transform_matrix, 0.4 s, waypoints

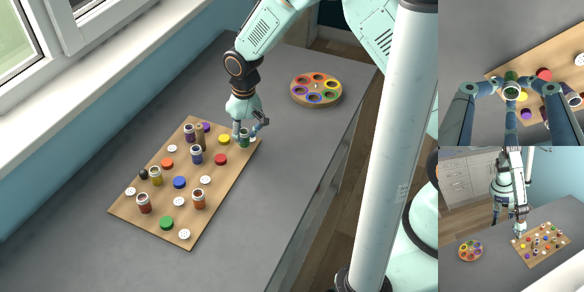R 441 233 78, 1 1 -100, 25 97 1, 27, tips 0 -21 146, 19 11 146, -19 11 146. Base. Camera -308 482 854, 68 -16 -72, -29 -96 -6
matrix: -0.968 0.251 0.013 0.441 0.251 0.968 0.005 0.233 -0.012 0.009 -1.000 0.078; gripper: 0.027; thumb: 0.000 -0.021 0.146; index: 0.019 0.011 0.146; middle: -0.019 0.011 0.146
base: 0.000 0.000 0.000

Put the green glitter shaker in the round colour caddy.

matrix: -0.978 0.208 0.012 0.474 0.208 0.978 0.001 0.144 -0.011 0.003 -1.000 0.096; gripper: 0.012; thumb: 0.000 -0.011 0.142; index: 0.004 0.003 0.139; middle: -0.004 0.003 0.139
